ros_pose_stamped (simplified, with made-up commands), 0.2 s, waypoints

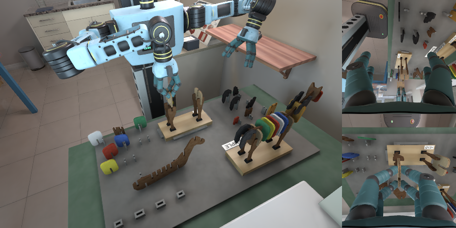R 412 -68 1029, 1 4 -100, 0 100 4, 0, tips 19 -6 130, 19 8 131, -19 7 131, -19 -7 131. L 341 304 1035, 6 -42 -91, 99 14 0, 112, tips 19 66 131, 19 -66 131, -19 -66 131, -19 66 131. Base. Camera 922 -252 1419, -69 25 -68, 40 91 -7
right_pose: {position: {x: 0.4116, y: -0.0682, z: 1.0290}, orientation: {x: 0.001, y: 1.000, z: 0.018, w: 0.007}}
right_gripper: {position: 0.0000}
right_thumb: {thumb_x: 0.0189, thumb_y: -0.0063, thumb_z: 0.1296}
right_index: {index_x: 0.0186, index_y: 0.0081, index_z: 0.1307}
right_middle: {middle_x: -0.0186, middle_y: 0.0072, middle_z: 0.1312}
right_ring: {ring_x: -0.0186, ring_y: -0.0072, ring_z: 0.1308}
left_pose: {position: {x: 0.3406, y: 0.3041, z: 1.0354}, orientation: {x: 0.640, y: 0.738, z: -0.142, w: 0.163}}
left_gripper: {position: 0.1117}
left_thumb: {thumb_x: 0.0186, thumb_y: 0.0660, thumb_z: 0.1311}
left_index: {index_x: 0.0186, index_y: -0.0661, index_z: 0.1310}
left_middle: {middle_x: -0.0186, middle_y: -0.0661, middle_z: 0.1310}
left_ring: {ring_x: -0.0186, ring_y: 0.0660, ring_z: 0.1311}
base: {forward: 0.0000, left: 0.0000, turn_left: 0.000}

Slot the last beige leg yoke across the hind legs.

right_pose: {position: {x: 0.4115, y: -0.0685, z: 1.0221}, orientation: {x: 0.005, y: 1.000, z: 0.020, w: 0.010}}
right_gripper: {position: 0.0006}
right_thumb: {thumb_x: 0.0188, thumb_y: 0.0208, thumb_z: 0.1116}
right_index: {index_x: 0.0186, index_y: -0.0338, index_z: 0.0934}
right_middle: {middle_x: -0.0186, middle_y: -0.0355, middle_z: 0.0920}
right_ring: {ring_x: -0.0186, ring_y: 0.0351, ring_z: 0.0925}
left_pose: {position: {x: 0.3406, y: 0.3040, z: 1.0354}, orientation: {x: 0.640, y: 0.738, z: -0.142, w: 0.163}}
